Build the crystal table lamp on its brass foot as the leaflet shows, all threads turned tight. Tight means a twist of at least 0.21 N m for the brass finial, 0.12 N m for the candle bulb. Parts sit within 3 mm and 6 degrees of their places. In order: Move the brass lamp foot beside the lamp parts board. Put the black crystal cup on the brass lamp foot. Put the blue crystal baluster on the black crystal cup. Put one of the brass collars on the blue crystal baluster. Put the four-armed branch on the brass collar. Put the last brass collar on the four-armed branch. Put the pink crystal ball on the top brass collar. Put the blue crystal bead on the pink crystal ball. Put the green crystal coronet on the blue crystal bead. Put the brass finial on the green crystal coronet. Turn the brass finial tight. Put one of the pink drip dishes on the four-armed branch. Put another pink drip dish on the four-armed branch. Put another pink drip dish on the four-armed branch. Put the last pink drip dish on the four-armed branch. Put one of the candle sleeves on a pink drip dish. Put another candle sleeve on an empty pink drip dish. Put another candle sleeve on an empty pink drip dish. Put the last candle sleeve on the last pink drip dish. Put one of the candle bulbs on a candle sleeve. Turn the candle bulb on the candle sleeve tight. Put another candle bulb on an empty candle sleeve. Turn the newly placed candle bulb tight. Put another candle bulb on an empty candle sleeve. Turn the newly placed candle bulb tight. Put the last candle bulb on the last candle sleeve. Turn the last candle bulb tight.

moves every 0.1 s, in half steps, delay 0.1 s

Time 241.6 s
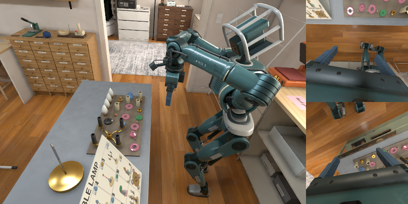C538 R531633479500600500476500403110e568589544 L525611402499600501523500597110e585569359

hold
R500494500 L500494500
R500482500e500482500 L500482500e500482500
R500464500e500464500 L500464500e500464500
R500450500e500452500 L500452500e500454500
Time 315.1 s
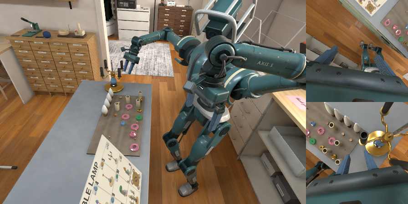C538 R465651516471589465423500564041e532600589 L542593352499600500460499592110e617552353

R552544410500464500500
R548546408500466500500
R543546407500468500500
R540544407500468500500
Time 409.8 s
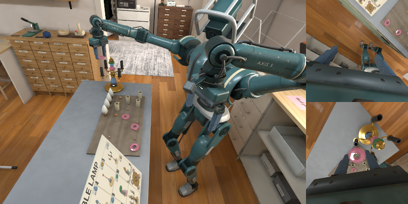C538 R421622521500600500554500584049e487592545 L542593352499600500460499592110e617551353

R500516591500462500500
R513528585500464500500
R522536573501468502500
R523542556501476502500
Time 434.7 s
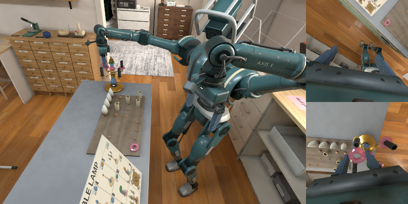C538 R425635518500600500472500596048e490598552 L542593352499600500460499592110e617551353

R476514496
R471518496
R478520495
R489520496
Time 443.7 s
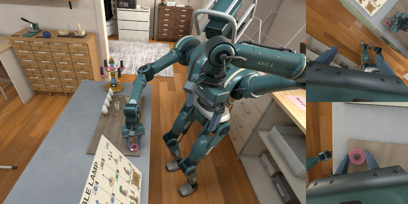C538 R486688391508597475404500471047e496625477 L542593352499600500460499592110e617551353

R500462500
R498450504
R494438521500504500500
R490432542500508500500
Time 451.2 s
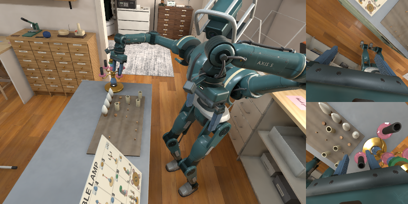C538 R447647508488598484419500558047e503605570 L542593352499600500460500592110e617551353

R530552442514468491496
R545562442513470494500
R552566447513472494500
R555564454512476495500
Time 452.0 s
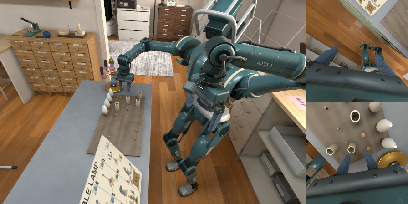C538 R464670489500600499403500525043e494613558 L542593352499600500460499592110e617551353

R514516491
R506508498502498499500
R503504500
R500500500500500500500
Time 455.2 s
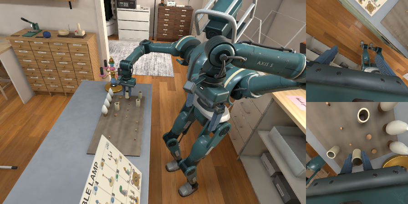C538 R464670488500600500403500526026e493613557 L542593352499600500460499592110e617551353

R433426519502520499500
R424430527502526499500
R423430530500526500500
R428430536498528501500
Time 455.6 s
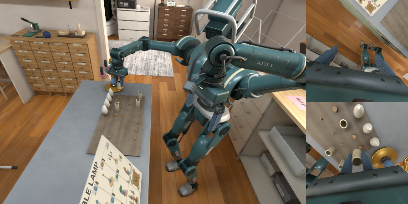C538 R449655493501600500409501542026e491607554 L542593352499600500460499592110e617551353

R432432543501530502500
R434434549501532502500
R437436555501534502500
R441438564500536500500
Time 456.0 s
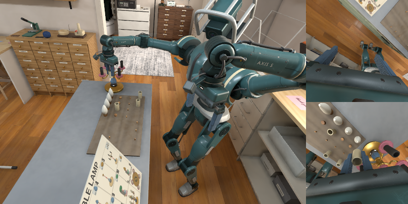C538 R435640503500600500421500562026e490602552 L542593352499600500460499592110e617551353

R447444570500536500500
R454452580501536502500
R462462586501536502500
R472472591501536502500
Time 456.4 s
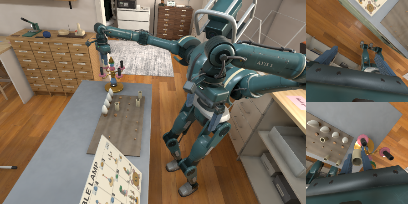C538 R426630519500600500440500580026e490597552 L542593352499600500460499592110e617551353

R479482593500536500500
R489496593500534500500
R497508591500530500500
R501514577501524502500
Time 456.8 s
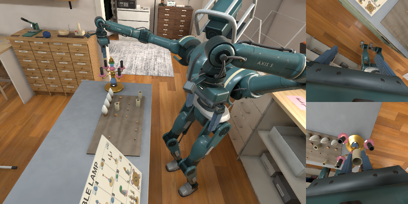C538 R423628539500600499462501592026e492596556 L542593352499600500460499592110e617551353

R503514560500518500500
R504510539502512499500
R504508523502506499500
R500504510
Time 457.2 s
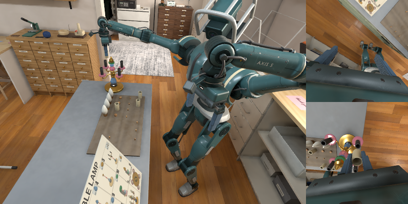C538 R424631549500600500471500596026e494597560 L542593352499600500460499592110e617551353

R500502503
hold
hold
R496504498
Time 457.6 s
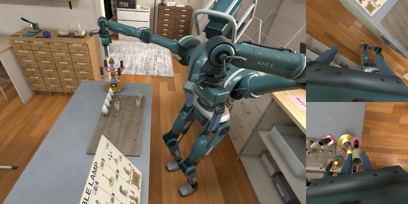C538 R424631549500600500471500596026e495597560 L542593352499600500460499592110e617551353

R490510498
R483516496
R481520495
R486520496
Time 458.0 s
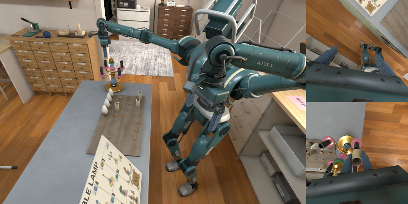C538 R421634548501600500471500596026e492597557 L542593352499600500460499592110e617551353

R493518498
R497516500
R500512500
R500508500
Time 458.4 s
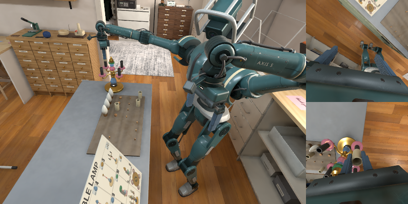C538 R420637548500600500471500596026e492598557 L542593352499600500460499592110e617551353

R500502500
hold
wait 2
R500506500
R500516500
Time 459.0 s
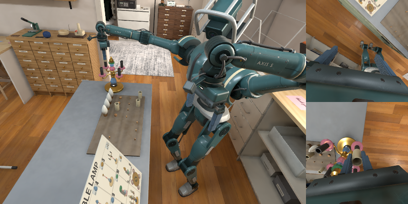C538 R420638548500600500471500596026e492599557 L542593352499600500460499592110e617551353

R500530500
R500540500
R500538500
R500530500498502501500
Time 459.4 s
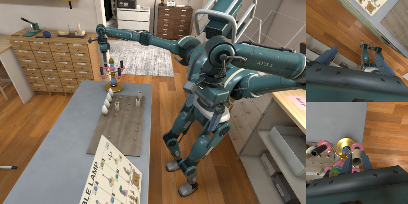C538 R420644548500600500471500596026e493602558 L542593352499600500460499592110e617551353

R500522500
R500516500
R500508500
hold
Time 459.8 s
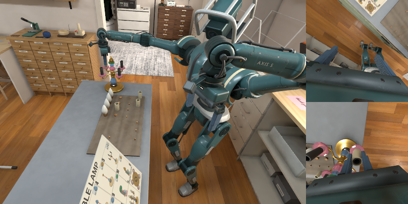C538 R420649548500600500472500596026e494603559 L542593352499600500460499592110e617551353

R500502500
hold
R500502500500500500511
hold
hold
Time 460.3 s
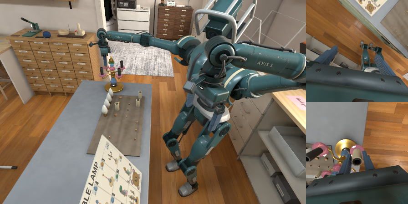C538 R420649548500600500472500596037e494603559 L542593352499600500460499592110e617551353

R500500500
R500498500
R500492500
R500482500
R500466500
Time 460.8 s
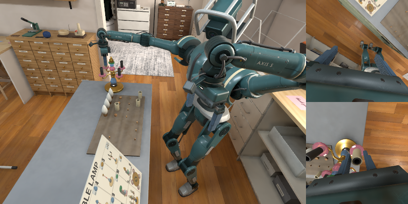C538 R420647548500600500472500596037e494603559 L542593352499600500460499592110e617551353

R506452501
R527446504500504500500
R552448506502508499500
R579464507502516499500
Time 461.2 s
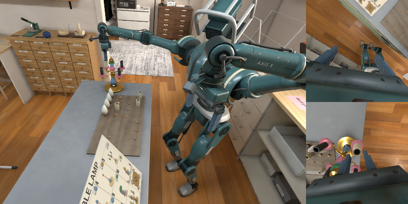C538 R425637548500600500474500597037e497600563 L542593352499600500460499592110e616551353

R598480505500524500500
R607496497499526498500
R608506489499526498503
R604518478499528498500
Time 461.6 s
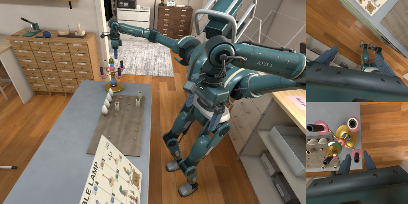C538 R446635548499600500492500600037e512601578 L542593352499600500460499592110e616551353

R599528469499528498500
R593538459500528497500
R584546451500528497500
R575554443497526497500
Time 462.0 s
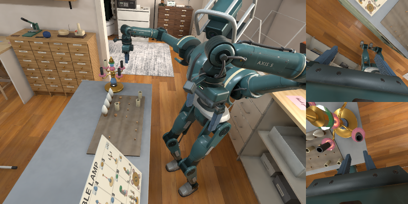C538 R465642540499600501512499599038e523600585 L542593352499600500460499592110e616551353

R567558437497526497500
R558560431499524498500
R551562427500524500500
R544564425499522498500
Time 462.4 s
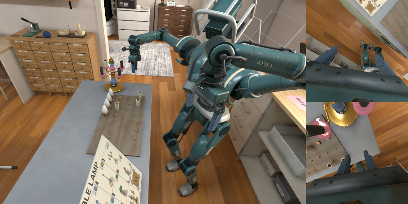C538 R478654526500600501530499596040e523601585 L542593352499600500460499592110e617551353

R538562424499520498500
R531560425500520500500e449518470
R527556429498518501500e449520464
R520546439498514501500e455520465
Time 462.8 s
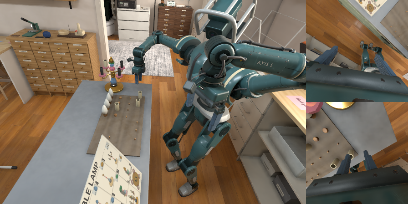C538 R485667510500600500543500590040e513605579 L542593352499600500460500592110e617551353

R516538453499510498500e463520468
R509526470499506498500e476508481
R503516482e486508486
R501506492e494506492
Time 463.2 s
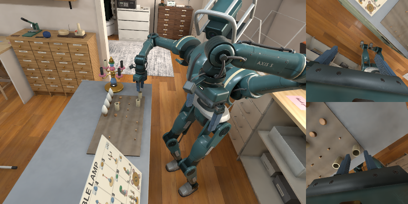C538 R487673503500600500547500588040e507608574 L542593352499600500460499592110e616552353

Re499500498
R500500500
hold
R500502500
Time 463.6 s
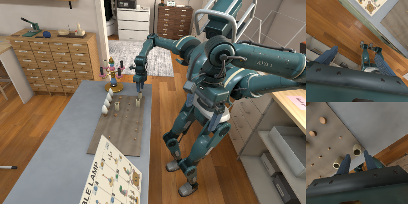C538 R487673502500600500547500588040e507608574 L542593352499600500460499592110e617551353

R500506500
R500514500
R500528500
R500540500
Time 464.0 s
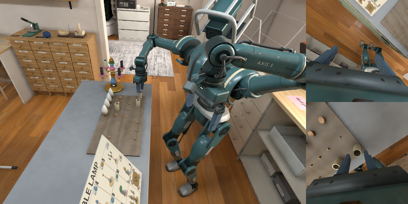C538 R487676502500600500547500588040e507609574 L542593352499600500460499592110e617551353

R500542500
R498534501
R498526501
R500518500
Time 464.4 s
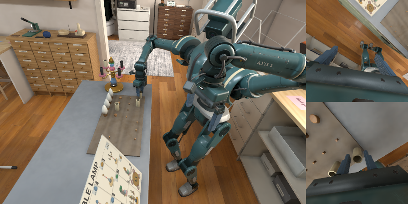C538 R487684503500600500547500588040e506611573 L542593352499600500460499592110e617551353

hold
R500502500
hold
R500500500500502500460
hold
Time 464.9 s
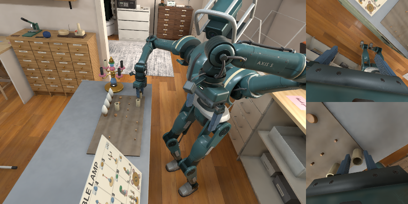C538 R487685502500600500547500588040e506612573 L542593352499600500460499592110e617551353

hold
hold
hold
hold
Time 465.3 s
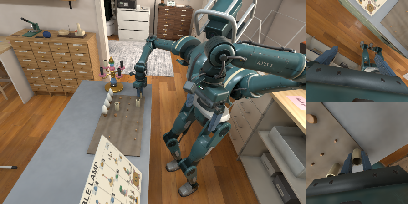C538 R487685502500600500548500588025e506612573 L542593352499600500460499592110e617551353

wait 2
R500492500
R500480500
R500462500
R499446506500498500500
R497430521500494500500
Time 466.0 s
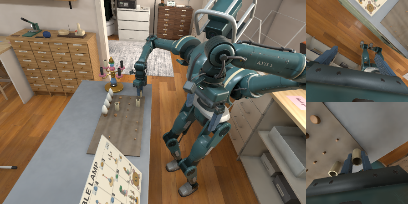C538 R487679502500600500548500588025e507609574 L542593352499600500460499592110e617551353

R494422539500488500500
R487424560500478500500
R479432575500468500500
R471438581502466499500
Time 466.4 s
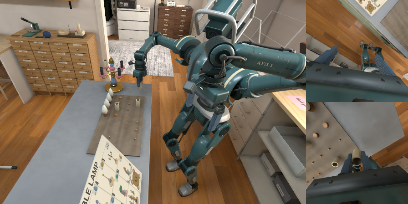C538 R485663512500600499537501593025e517603582 L542593352499600500460499592110e617551353

R465436583502466499500
R459436579500464500500
R452436576501462502500
R442436571501462502500
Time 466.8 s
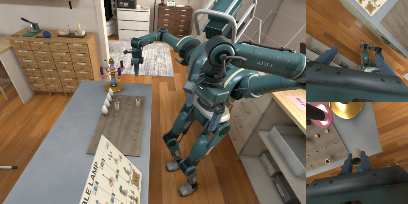C538 R477650529500600499512501599025e526600587 L542593352499600500460499592110e617551353

R437436565500464500500
R432440556500466500500
R432446549501466502500
R441458539501472502500
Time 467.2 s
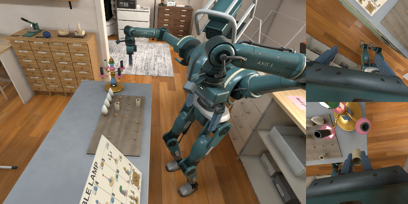C538 R464637542500600499486501599025e522600585 L542593352499600500460499592110e617551353

R453472528503480500500
R464484519503486500500
R476494512501490502500
R488498505
